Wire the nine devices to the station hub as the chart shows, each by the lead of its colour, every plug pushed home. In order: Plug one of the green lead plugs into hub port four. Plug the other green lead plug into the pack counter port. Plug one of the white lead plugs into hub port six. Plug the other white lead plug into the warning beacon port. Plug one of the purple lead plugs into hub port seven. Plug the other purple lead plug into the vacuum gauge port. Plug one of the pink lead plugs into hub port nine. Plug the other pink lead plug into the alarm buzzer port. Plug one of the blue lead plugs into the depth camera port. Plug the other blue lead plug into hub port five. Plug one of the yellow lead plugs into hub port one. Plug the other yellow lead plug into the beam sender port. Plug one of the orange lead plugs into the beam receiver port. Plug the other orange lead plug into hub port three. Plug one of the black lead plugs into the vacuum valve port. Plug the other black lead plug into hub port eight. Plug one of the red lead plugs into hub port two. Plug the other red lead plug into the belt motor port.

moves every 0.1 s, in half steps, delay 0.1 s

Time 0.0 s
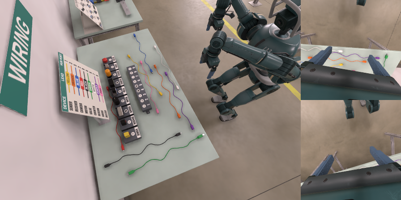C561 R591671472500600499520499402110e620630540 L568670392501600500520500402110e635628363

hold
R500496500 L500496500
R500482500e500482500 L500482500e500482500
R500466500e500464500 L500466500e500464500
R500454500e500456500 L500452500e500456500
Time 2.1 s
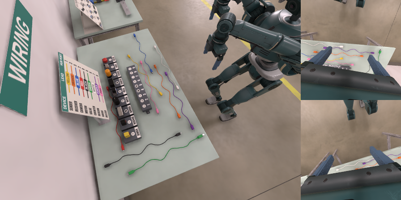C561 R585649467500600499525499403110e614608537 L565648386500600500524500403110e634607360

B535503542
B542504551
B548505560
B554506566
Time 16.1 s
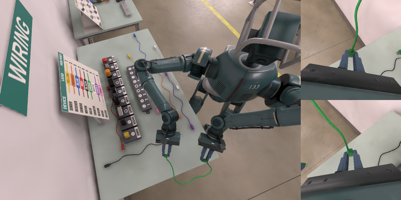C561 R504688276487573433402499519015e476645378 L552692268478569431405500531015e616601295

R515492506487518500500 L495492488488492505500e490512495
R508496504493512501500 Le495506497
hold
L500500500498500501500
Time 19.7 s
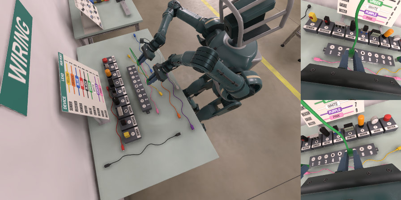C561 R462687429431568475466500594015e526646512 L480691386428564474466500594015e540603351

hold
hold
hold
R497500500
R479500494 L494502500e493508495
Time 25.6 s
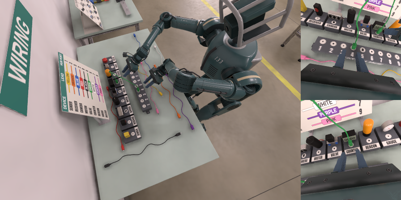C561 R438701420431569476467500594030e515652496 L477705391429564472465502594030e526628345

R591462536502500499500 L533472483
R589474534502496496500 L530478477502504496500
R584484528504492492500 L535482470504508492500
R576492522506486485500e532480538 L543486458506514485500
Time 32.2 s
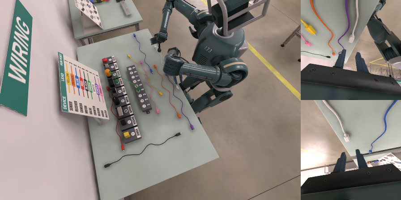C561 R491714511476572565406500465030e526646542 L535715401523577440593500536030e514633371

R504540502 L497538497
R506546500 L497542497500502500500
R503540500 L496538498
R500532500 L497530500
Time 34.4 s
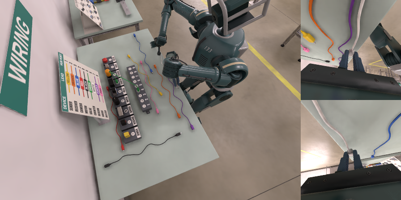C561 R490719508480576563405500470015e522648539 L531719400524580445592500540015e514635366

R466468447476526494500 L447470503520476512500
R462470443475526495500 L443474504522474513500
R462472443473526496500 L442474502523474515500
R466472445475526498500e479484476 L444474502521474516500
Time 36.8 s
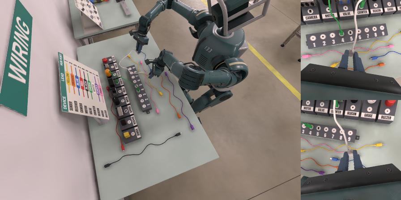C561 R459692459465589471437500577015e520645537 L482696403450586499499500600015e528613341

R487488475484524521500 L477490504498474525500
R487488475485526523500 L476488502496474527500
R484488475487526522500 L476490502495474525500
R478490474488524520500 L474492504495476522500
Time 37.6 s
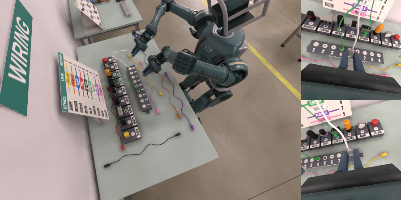C561 R446688448433569474465501594015e512647528 L471692404429565475467500594015e523613360

R407506464e457500437 L471508509
R408520465e461512439 L466516516
R413534469500500503500e465520438 L461526522
R420552471e468528438 L456536522
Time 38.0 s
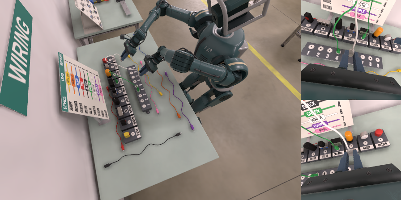C561 R426690440432569475466500594015e503649514 L464695407428564473465500594015e520618364

R431564474e474534441 L456544516
R446556480 L461540509
R463546487 L473536502
R479524494 L484518500
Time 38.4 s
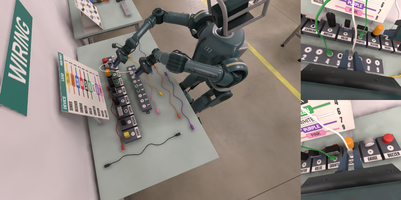C561 R412703435432568475466500594015e499656503 L455704410428564473465500594015e517626368

hold
L500500500
hold
R500502500
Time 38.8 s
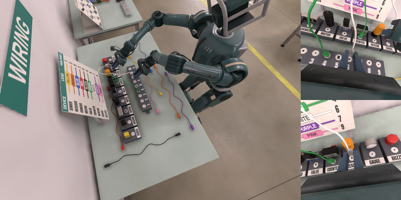C561 R411705435431568475466500594015e499656502 L453705410428564474466500594015e517627368

hold
hold
hold
R500512497 L500512503
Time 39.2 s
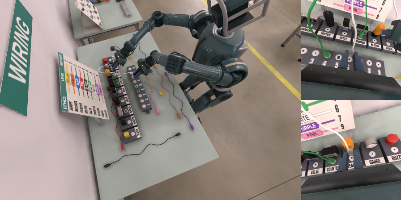C561 R411705435431568475466500594015e499656502 L453705410428564474466500594015e517627368

R503524495502500499500 L500526506500500497500
R505534493 L499536508e490532503
R505536493502500499500 L501536507e487542498
R503532495 L501532504e490536498
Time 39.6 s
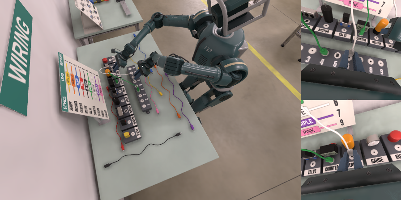C561 R411712433432569476466499594015e499659500 L453713412429565474466501594015e514633369

R500522497 L498524501
R500518500 L498518501
R500520500 L501518502
R500520500 L501520502
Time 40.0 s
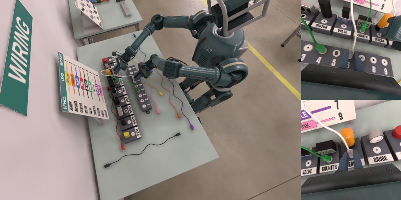C561 R411715433432569476466499594015e499662500 L453716412429565473466501594015e514637369

R500526500 L500526500e495526497
R500532500 L498528501e494534490
R500534500 L498532501e495530491
Le498518494
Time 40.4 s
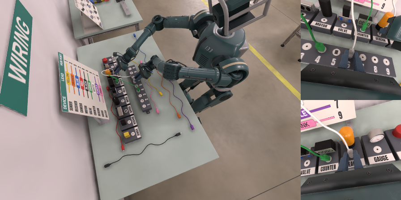C561 R411717433431568476466499594015e499663499 L453718412427563473465501594015e513641369

hold
hold
hold
R500514500 L498514501
R500506500 L498506501
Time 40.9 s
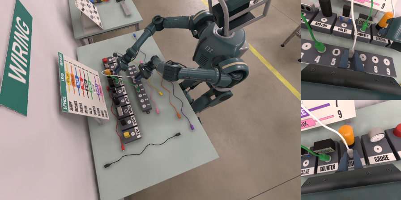C561 R411717433431568476466499594015e499663499 L453718412428563473465501594015e513642368

R500504500 L498502501
R500502500502500496515 L500502500502500496515
hold
hold
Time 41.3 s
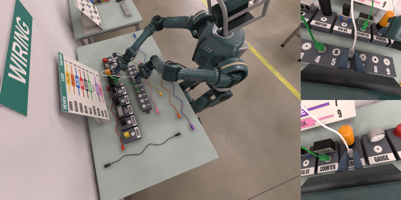C561 R411718433432570476466499594023e499663499 L453719412429565473465501594025e513641368

hold
R503496500 L501496502
R517482504 L517484504
R534466513 L533470508
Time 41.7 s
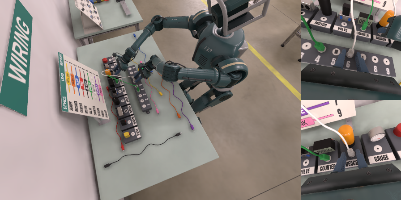C561 R413716433433570476466499594030e499662501 L455717412429566474465501594030e513640367

R551446520 L550456507
R562436524e519462560 L559448502
R573436527e524458566 L559450492
R578444531 L554458486
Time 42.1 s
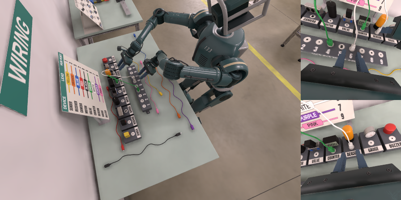C561 R428702439432569476466499594030e503654513 L468706412429565474466500594030e515631364

R585456533 L541466481e513466478
R589464534 L532472479500500500500e512466480
R588474533502496496500 L532478476500504497500
R585482530502492493500 L537482469502508493500
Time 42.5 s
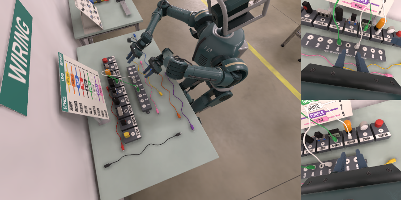C561 R445695445433570476465499594030e511650527 L475700408429566475467500594030e518625358

R578492524504486486500 L543484458504512486500
R568498518507480481500 L550488450505518478500
R563502512509476479500 L554490444505522475500
R563504512512476480500 L559490440506524474500
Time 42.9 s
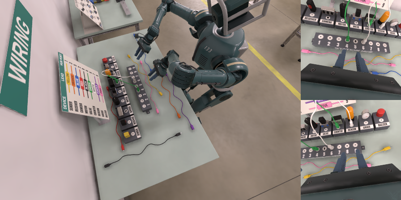C561 R462694450447580470450500587030e518648535 L488697396438578488482500598030e525620339

R562504511513476478500e516484513 L557490441504524473500e565486398
R557504512512476480500e513484510 L556492442501522473500e569490411
R547504510510480484500 L547494453502520477500e561500430
R535504507508486488500 L534496466501514483500
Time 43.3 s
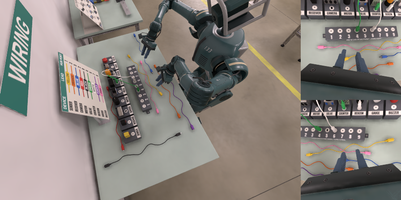C561 R473695452462587470438500579030e521645538 L498695386451587499497500600030e539619319

R519504504505492493500 L517498480499508490500
R506502500 L505500493
R500502500502500499500
L500500500
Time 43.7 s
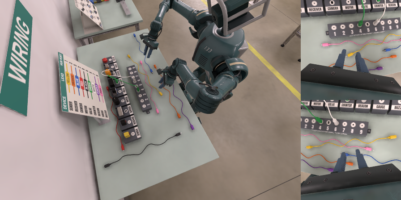C561 R475695452465589471435500576030e521645538 L500695384455589500500500600030e542619316

hold
B500501501
B499505511
B498512528
B497519545
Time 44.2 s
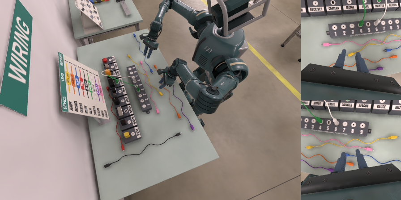C561 R475695448466589470434500575030e518645533 L502695381455589499498500600030e547619312

B497522554
B497522554
B497519546
B498512529
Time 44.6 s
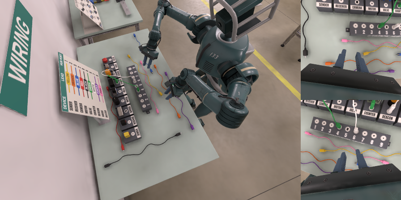C561 R476695420471589465423500564030e505645510 L513695357455589492482500598030e568619297

hold
hold
R505504506505496496500 L503502497500506494500 B500500500
R514506507509490492500 L512506487501514489500
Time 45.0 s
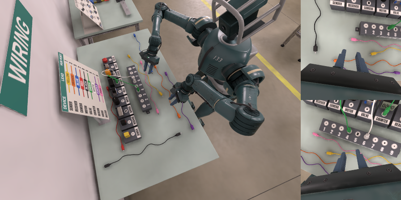C561 R477695415473590465421500561030e503645507 L516695353456589491480500598030e572619295

R518508509515486490500 L520510480501522483500
R520510514519482489500 L521512482502526480500
R523512518521480488500 L523514481502528477500
R524512513521480488500 L525514477501528476500
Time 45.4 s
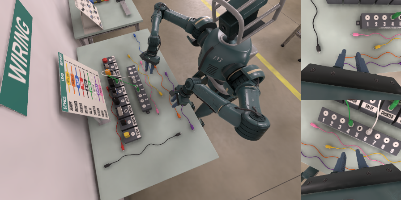C561 R482698417486596475413500549030e502644504 L521698348469595500499500600030e579623290

R523512515522480489500 L525514477498530476500
R524512516523480491500 L524514479495530475500
R524512516523482491500 L524514479495530475500
R524512516523480491500 L524514479495528475500
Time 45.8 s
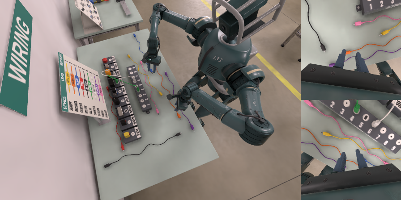C561 R487700420496599490407500536030e499643499 L527701344488599503521500598030e581626288

R524512516525480492500 L524512479493528477500
R524512516523480493500 L524512479492530478500
R526512515525480495500 L526514478489530478500e485496507
R526514515525480495500 L524514479489530478500e482494510
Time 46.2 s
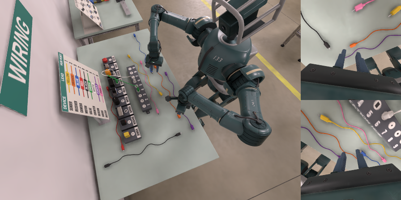C561 R492703423501600506403500523030e496642493 L531703340503600499540499592030e578627288

R524514516525480495500 L524514479488530479500
R524512516526482496500 L526514481486528480500
R526512515524480498500e489490462 L524512479485528482500
R526512515524480498500 L524514479485528482500
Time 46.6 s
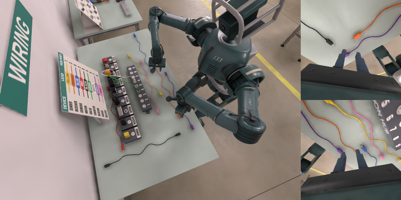C561 R498705426502597525400500509030e494641485 L537706335517598488559500581030e574626290

R525512518526480499500 L526514481485530482500
R524514516524480501500 L524514479483530483500
R526514515525480502500 L524514479481528484500
R526512515525480502500e493488448 L526514481481528484500
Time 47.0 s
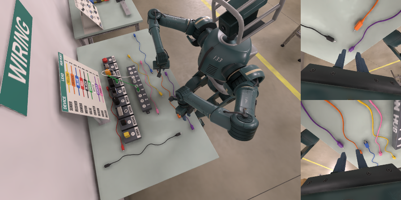C561 R503708430497591542400500493030e491641476 L542709331525592471576500566030e569626293

R524512516524480503500e498476444 L526514481481528487500
R524512516522482505500e499482443 L526512481480530488500
R526512515524482506500e500488438 L524512482480530488500
R523512515522482505500e504486434 L521512482481526490500
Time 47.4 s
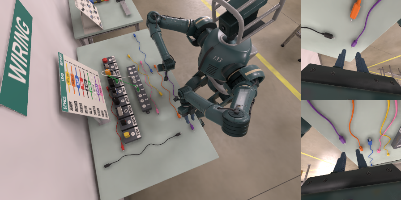C561 R509712434486580559403500477030e491637464 L549712326525583450589500545030e563626297

R519508513519484504500e505492444 L520512483484522493500
R516506510514488504500e503500461 L515508487486518496500
R510504505507494502500 L509504495492510496500
hold
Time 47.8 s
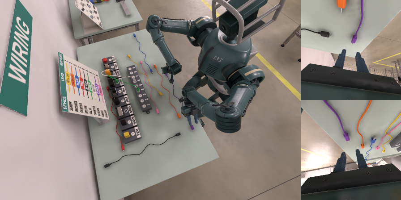C561 R513713436478572565405500468030e492636455 L552714323521577439594500533030e559627300

hold
R500500500
R500502500 L500502500
R500516500 L500516500
R502530499 L502530499e490528495
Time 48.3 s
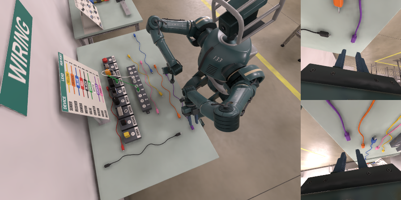C561 R513714436478572566405500468030e491637454 L552715323521576439595500533030e559628300

R502542499 L504540499501502502500e492544488
R502546499 L504546499e491546489
R502540499 L502540499
R500532500 L500532500
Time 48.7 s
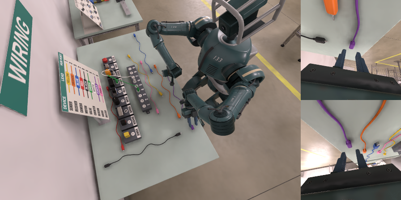C561 R513723435478572566405500468030e491643451 L553724323520577439595500532030e556636299

R500524500 L501524502
R500516500 L500516500e500522494
R500508500 L500508500
hold
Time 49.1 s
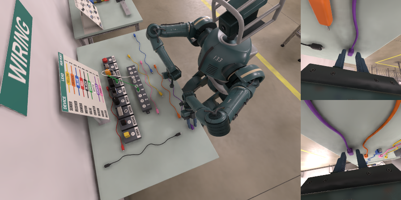C561 R513727435478572566405500468030e490646450 L553728323520577439595500532030e556641298

hold
R500500500500500500470 L500500500500500500470
hold
hold
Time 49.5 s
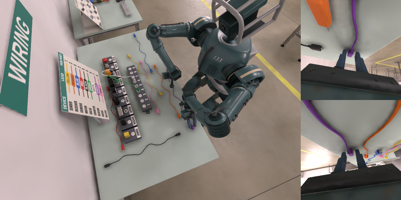C561 R513727435478572566405500468019e490646450 L553728323520577439595500532017e556641298

hold
hold
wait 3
R499478498 L498480501503498500500
R495452497497504500500 L494460502504496502500
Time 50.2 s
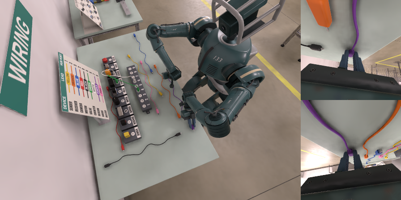C561 R513727435478572566405500468015e491645451 L553728323521577439595500532015e556639298

R489436493490508498500 L485454507508490504500
R481432490485514494500 L478460514514482504500
R474432485482518494500 L470470517519476507500
R471436485478520495500 L467480517520472512500
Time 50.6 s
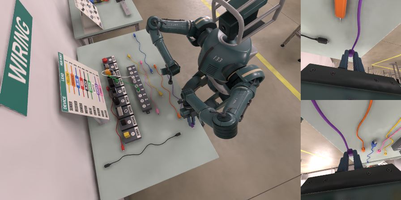C561 R509711433486579559403500477015e491634462 L548718326524584451590500544015e563634295

R470438483475522495500 L466484518522470513500
R470438483475522495500 L464486520522472513500
R470438483476522497500 L463486521520472514500
R467438483476522499500e519474550 L466486521519470516500
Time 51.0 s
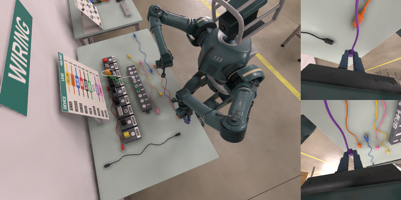C561 R503699430496589546400500491015e495628477 L541715329524591468580500560015e568634291

R469438485476520499500 L466484521520472517500
R470438483476520502500 L464484520518472519500
R470438483476522502500 L464486520517470520500
R470440483476522502500 L466486521517470520500e516494494
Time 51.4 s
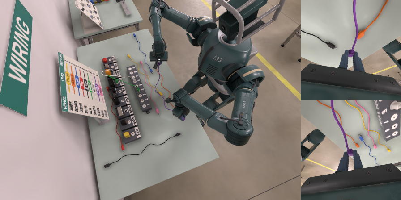C561 R497685427502596529400500507015e498624486 L534712334517597485564500577015e572634289

R469448482474522504500 L464484523514472520500e512494495
R468460480475520505500 L461482522512472521500e507498496
R463476478477520507500 L457482526514472522500
R461490478477522507500 L455482527512472524500
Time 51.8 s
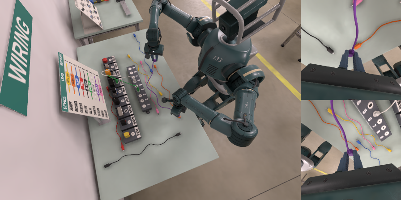C561 R490674423502600510403500523015e501624491 L525708339503600498546500589015e573633288

R459498477475522508500 L452480530509470523500
R461500478475520508500 L452480530509472523500
R461500478475520511500 L454480529508472525500
R459500477476522512500 L454480529506472526500
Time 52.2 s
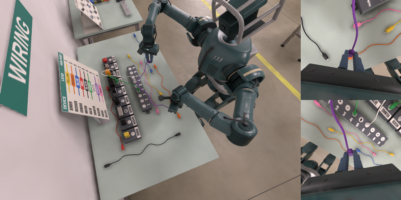C561 R481674418497600491408500539015e501627495 L515704345485599504525500597015e572633289

R462502477478522511500 L452478530505472525500
R461502475476520512500e505504512 L452478530502472524500e473482523
R459500477478520514500 L452480530501472526500e468480527
R461498478479522515500 L453480532501470526500e465482530
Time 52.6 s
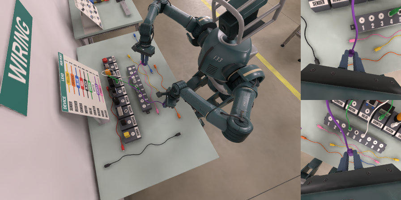C561 R471674412483595474416500555015e502628497 L503699352464593500501501600015e566629294

R463502478479522515500 L455480530501470526500e462484535
R465506477479520515500 L455482527498472525500
R469514482480520517500 L463484524496472527500
R474522485481522518500 L468486521495470525500
